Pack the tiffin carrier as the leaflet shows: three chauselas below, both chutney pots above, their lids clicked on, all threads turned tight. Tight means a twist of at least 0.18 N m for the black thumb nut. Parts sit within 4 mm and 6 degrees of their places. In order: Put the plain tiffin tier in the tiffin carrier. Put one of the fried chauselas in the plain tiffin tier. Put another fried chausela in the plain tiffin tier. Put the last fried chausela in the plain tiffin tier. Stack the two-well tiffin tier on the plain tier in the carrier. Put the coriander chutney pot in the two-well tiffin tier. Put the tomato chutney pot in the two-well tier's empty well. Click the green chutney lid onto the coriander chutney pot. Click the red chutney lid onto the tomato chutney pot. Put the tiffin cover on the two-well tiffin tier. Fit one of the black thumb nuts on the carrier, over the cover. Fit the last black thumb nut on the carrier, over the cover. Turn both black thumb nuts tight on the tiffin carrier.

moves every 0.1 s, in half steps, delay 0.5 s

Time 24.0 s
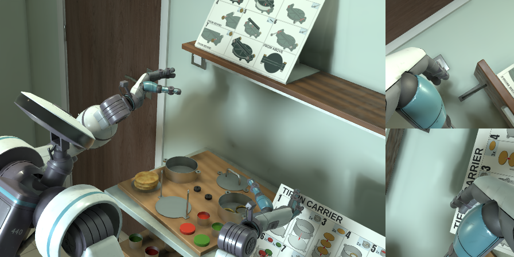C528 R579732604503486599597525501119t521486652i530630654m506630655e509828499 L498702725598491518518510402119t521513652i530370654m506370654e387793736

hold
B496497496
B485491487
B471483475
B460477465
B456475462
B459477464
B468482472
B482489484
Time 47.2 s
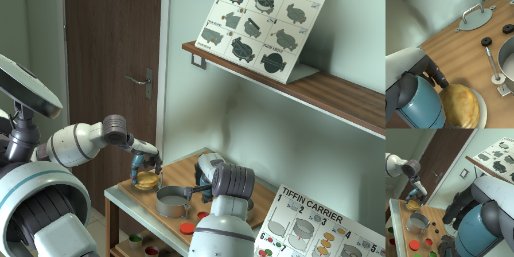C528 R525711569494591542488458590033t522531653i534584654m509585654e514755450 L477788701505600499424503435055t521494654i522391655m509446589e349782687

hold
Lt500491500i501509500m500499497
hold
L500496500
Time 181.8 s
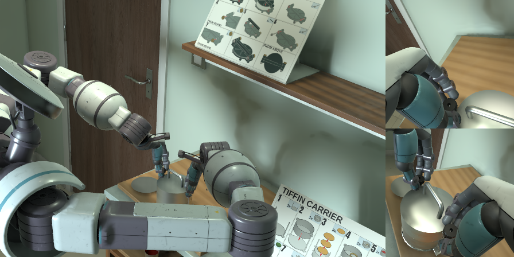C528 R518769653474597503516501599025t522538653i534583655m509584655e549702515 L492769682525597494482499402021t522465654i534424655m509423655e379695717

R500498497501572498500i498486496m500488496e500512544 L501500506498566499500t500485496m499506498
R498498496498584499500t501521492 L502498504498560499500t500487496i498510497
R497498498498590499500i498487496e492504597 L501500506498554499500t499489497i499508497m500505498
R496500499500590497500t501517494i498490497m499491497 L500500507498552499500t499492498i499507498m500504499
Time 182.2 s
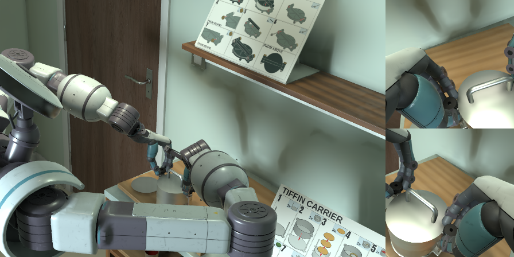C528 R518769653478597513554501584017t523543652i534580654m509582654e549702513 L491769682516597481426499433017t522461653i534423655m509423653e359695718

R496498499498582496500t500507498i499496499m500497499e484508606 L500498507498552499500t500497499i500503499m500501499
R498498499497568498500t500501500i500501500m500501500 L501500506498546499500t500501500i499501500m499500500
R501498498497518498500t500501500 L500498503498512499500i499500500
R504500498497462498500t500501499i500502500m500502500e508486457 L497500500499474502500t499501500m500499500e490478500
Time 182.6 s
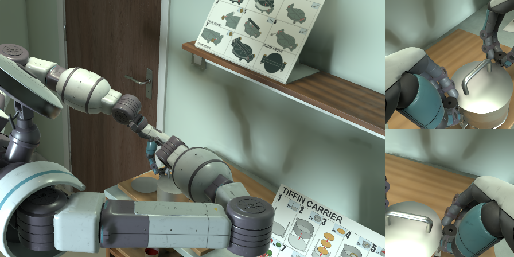C528 R518769653488597523591501542016t523543652i534579654m509581654e549705523 L492769682505597475403499474017t523460653i534423655m508423654e354691717

R506500495497428500500t500500499i500502500 L497498498500454500500t499501500i500500499
R506500495499412502500t500499499i500503500m500503500e516484391 L496498495500448500500t499503500i500499499m500497500
R507502497500408503500t499498500i500503500m500503500e513486389 L497502498500446500500t499506500i499494499m500494500
R504500501502408504500m500501500 L498500499502444501500m500493500
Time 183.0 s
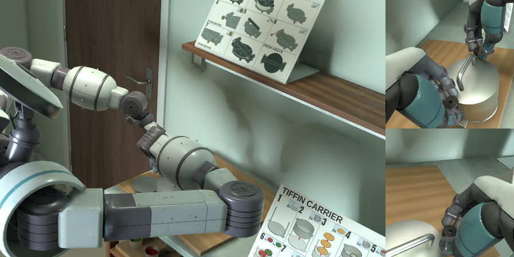C528 R517769654502597526599500490019t523540653i534580654m509581654e546708544 L492769683498597474400499507019t524461653i535420656m508422654e357693718

R503498502503416502500t499497500e503490426 L497502498502438501500m501496500e506528499
R503498502503428502500t499496500e500472451 L498498496502430501500i500501500
R502498501500434503500t499495500 L497500498502422501500
R503498502500440503500t499496501e499480487 L501498496502414501500
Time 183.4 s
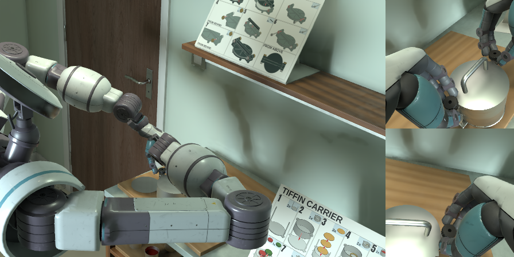C528 R518769653490597521591500542024t523539652i534583654m509583654e548705530 L491769682506596474404499473024t523464653i535418655m508420654e354689717

R505500503502442504500t499499501i500499500m500501500 L500502493502410501500t499499500i500501500m500501500
R504498505503446502500t499503501i500496501 L501500491503412502500t499496500i500504500m500504500
R502498504503452502500t500504500 L500502493502418504500i500505500m500508500e613502489
R500498503503470502500t500505500i499495500 L501502496502450504500t500496500i500505500m500504500
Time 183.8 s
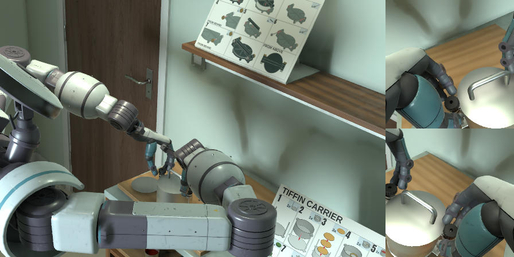C528 R518769653479597511553501585028t522535652i534584654m509584654e549701515 L491769682517596480428498431032t522468653i534415655m509415654e355692718

R500498500502494501500t500505500i499495499 L501500498502488504500t500502500i500505500m500504500
R498498499500520500500e499482494 L499500502500532503500t501498500i500501500m499500500
R497500498498540499500t500501499m500499500 L497500505500568500500t502489498i499503499m499504499
R495498497498552499500t501509497i499493498m500495499e500508486 L495500507500586500500t502478494i499509497m499509497e388498509
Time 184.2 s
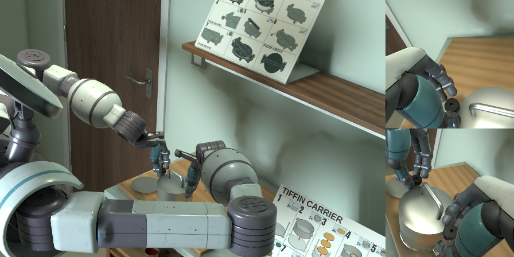C528 R518769653476597502514501599029t521534653i534582655m509585654e549699515 L491768682526596495485499401028t521466653i534418655m509417654e373694717

R497500498500554500500t502518494i498489497m499491497e499542487 L497502508498592499500t502472491i498512496m500512495e393496505
R502502497501556498500t502522492i498486496m499489496 L501500506498588499500t501477492m500509496e407498500
R502500497501560498500m499489496 L501500506498580499500t500478493m500508497
R500498497501564498500t502520493i498486495m500488496 L500500507497574498500t500481494m500507498e456482496
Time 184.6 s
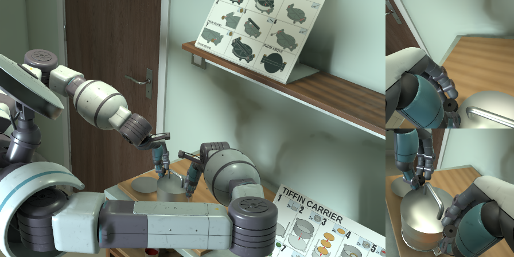C528 R519769653475597503515501599022t521539653i534579655m509585654e549699515 L492769682525597495482499402023t521465653i534422655m509422654e379694717

R498498496500574497500m500489496 L500500507497566498500t499482495i499511497m500506498
R498498496500586497500t502519494i498487496 L501500506498560499500t499484495i499510497
R498498499498590499500t502518494i498488496m499490497e493510596 L501500506498556499500t498486496i499509498m500505498e503492500
R497498498498590499500t501514496i498491497m500493498 L501500506498552499500t499490497i498507498m500504498
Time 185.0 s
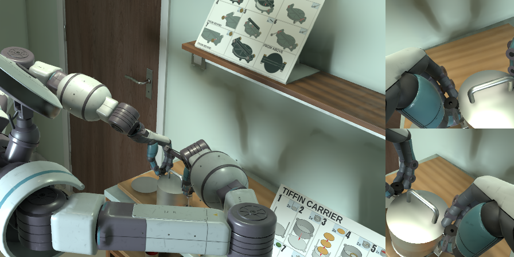C528 R518769653478597513554501584016t522543652i534577655m509583654e549703513 L491769682516597481426499433016t524461653i534423654m509426653e359693718

R497498498498582496500t500505498i499498499m500498499e482508608 L501500506497550500500t500497499i499502499m500502499
R497498498498564496500t500501500i500501500m500501500 L499500504497544500500t500501500i500501500m500501500
R501498498497512498500t500501499i500501500m500502500 L498500503498510499500i500501500m499500500
R504498498497458500500t500501499i500501500e510484451 L497500500500470500500t499501500i500501500m500499500
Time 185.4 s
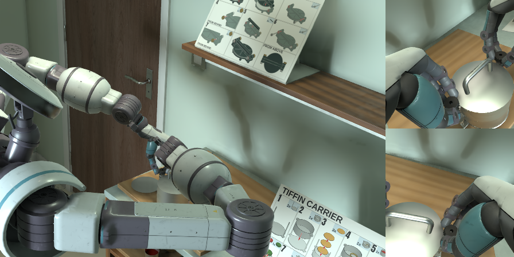C528 R517769653489597524592501540016t522542652i535576655m509582653e549707523 L492769682505597475403499475016t524460653i535422655m509425653e354690717

R503498495499426502500t500500499i500502500m500502500 L495498497500452500500t499501500i499501499
R503500495500412500500t500499500i500504500m500503500e515482393 L496498495500448500500t500503500i499499499m500497500e482500502
R506502499500406500500t499498500i500504500m500503500 L497502498500446500500t499506500i499496499m500494500
R505500503500408503500t499497500m500501500e505488406 L497502500500444500500i499496499m500493500
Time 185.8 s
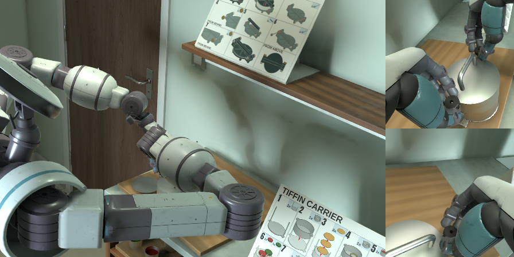C528 R517769653503597526599500490019t522540653i535577655m509582654e546710543 L492769683497596474400499507019t524461653i535419655m509424654e357692718

R503500502502418504500m500499500 L497500500500436500500t498504501i499498500m500495501e509532501
R504498501502428504500t500498500i500501500e501474454 L498498496502428501500
R502500501502434504500t500497501i499502500e500472476 L498500496502422501500t499501500
R502500501503440502500t500496501 L499502494502414501500i500501500
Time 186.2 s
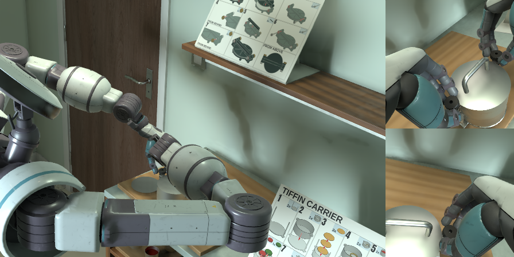C528 R518769653490597522590500543023t523539652i535580655m509585654e548707529 L491769682506596474404499473023t524463653i535418655m509422654e354690717

R505496503503444502500m500500501 L500498493502410501500e599500499
R503502502500446503500i500501500 L501502491502412504500
R501498506503452502500 L502502494502422504500e618486486
R499500504503472502500t500499500 L501504496502454504500
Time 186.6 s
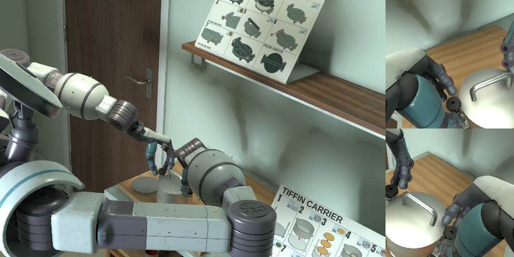C528 R518769653479597511552502586027t522536652i535582655m509585654e549702515 L491769682518596480429499430032t522468654i534415655m509416654e355695718

L500498497502484504500
hold
R497498500500500500500
hold
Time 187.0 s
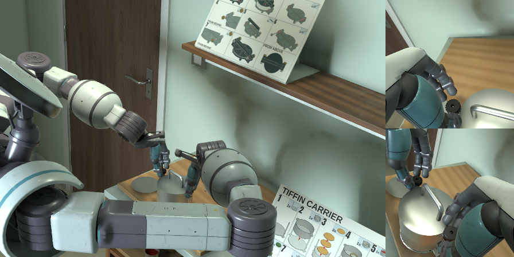C528 R518769653475597502513502599031t522533653i534584655m509585655e549700514 L491769682526596495486498401032t522469653i534416654m509416655e373697717

hold
hold
R502500497500498500500t500501500i500498500m500498500 L501502496500498500500t500499500i500502500m500502500
R505502496500496500500t500504500i500495500m500495500 L502502494500496500500t500496500i500505500m500505500
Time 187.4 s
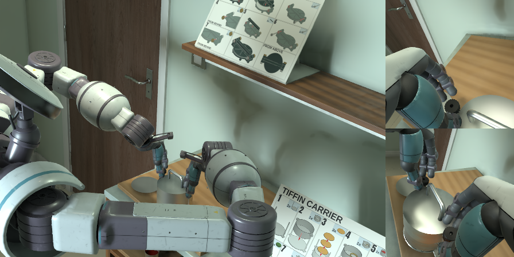C528 R518769653474597501505501600032t522532653i534584655m509584655e549702515 L491768682526597499500499400032t522469653i534416654m509416655e383695716

R505502496i500495500m500495500 Lm500505500
R501500498500504500500t500504500i500495500m500495500 L503500500500506500500t500496500i500505500m500505500
R500500500500522500500t500503500i500498500m500495500e500480493 L500500503500538500500t499496500i500505500m500504500e452492505
R498500499498540499500t500503501i500499500 L498500506500570500500m500503500
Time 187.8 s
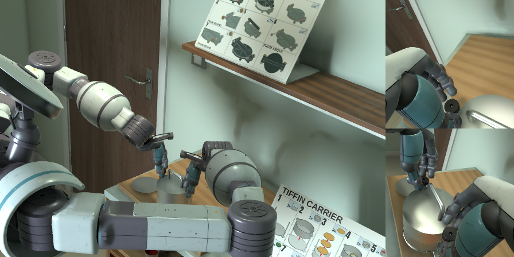C528 R518768653474597501505501600032t522532653i534584655m509584655e549702515 L491769682525597499500499400032t522469653i534416654m509416655e383695716

R495498497500552497500t499503501e499510484 L495500507498586499500t499500500i500501500m500501500e386498512
R495500497501556498500t500503499i499496499m500498499e499542487 L495500507497594498500t500491498i499503499m500504498e386500505
R498500496501558498500t501511496i499492498m500494497 L501500506497590498500t501482494i499508497m500508496e407498500
R500500497501560498500t502513495i499492498m499492496 L502498504498580496500t501482495i498510497
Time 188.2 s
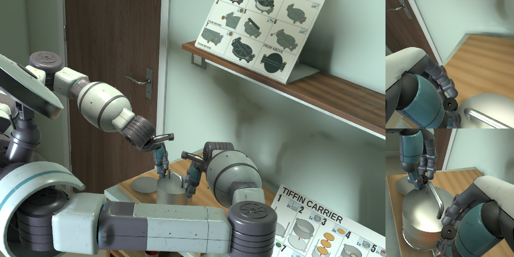C528 R519769653474597501507501600022t522536653i534579655m509579655e549703515 L492769681525597498496499400022t522464653i534421655m509422655e384695716

R498500499501564498500t502510497i499494498m499493497 L502498504498574496500i499511497m500507498e459480495
R497498498500576497500t502512497i499494498m499493497 L503498502497566498500t501485496
R496498499500586497500t502513497m500493498 L503498502498560499500t501486496
R494498501500590497500t503514496i499493498e495516597 L502498504498556499500t501487496i498508497m499506498
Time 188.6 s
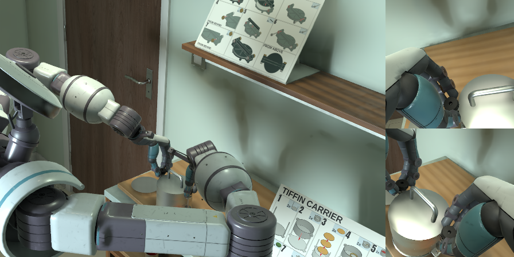C528 R519769652477597510544501590019t521538653i534578655m509577655e549704512 L491769682518597483437498423019t522462653i534422655m509424654e363694718

R494498501498588499500t502510498i499495499m500495499 L503498502497552498500t501491498i499505499m499503499
R494498501497582498500t500503499i500499500m500499499e483510610 L502498501497550498500t500497500i500502500m500501500
R494498501497562498500t499500500i500501500m500501500 L502498501498540499500t499500500i501500500m501499500
R499498502497506498500t500499500 L500498500500504500500t499501500e503492500
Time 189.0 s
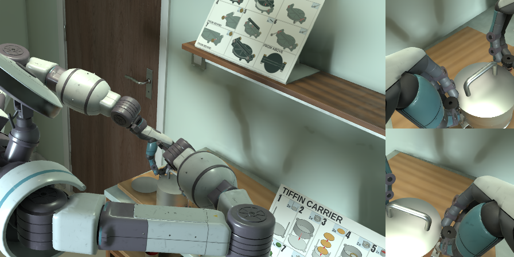C528 R519769652486597521584501555017t521538653i534576654m508575654e549707518 L492769682507597476406498465017t522461653i534423655m509425654e355690717

R503498500496452499500i500501500m500501500 L498500499500468500500i499500499m500499499e490476497
R505498493497424500500t501499500i500501500m500501499e516480408 L496498495500452500500t500501500i499499500m500499500
R503500495499412502500t500497500i500504500m499504499e513484392 L496498495500450500500t500503499i499496500m500496500e482508502
R504498501500408503500t500495500i499506500m500507500e508484395 L498496496500448500500t500506500i499493500m500492500
